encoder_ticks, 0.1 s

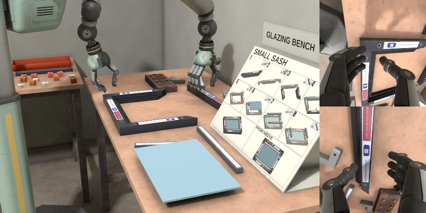R joints 87 34 -115 61 -67 11 -50, 623 -335 75, -3 0 -100, -98 18 3, 67, tips 0 -43 145, 23 42 147, 0 42 146, -23 42 147. L joints 89 -10 -118 118 -69 -31 11, 319 -77 81, 27 -12 -96, 86 -41 29, 30, tips 0 24 145, 23 -23 147, 0 -23 146, -23 -23 146. Torso joints 807. Base. Camera -522 -1335 548, 62 70 -35, 74 -67 -1
3042,2434,744,2747,1285,2173,1484,67,0,-43,145,23,42,147,0,42,146,-23,42,147,3056,1939,708,3387,1258,1700,2170,30,0,24,145,23,-23,147,0,-23,146,-23,-23,146,807,0,0,2048

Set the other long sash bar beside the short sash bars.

3016,2398,741,2630,1290,2205,1495,67,0,-43,145,23,42,147,0,42,146,-23,41,147,3056,1939,708,3388,1258,1700,2171,30,0,25,145,23,-23,147,0,-23,146,-23,-23,146,807,0,0,2048
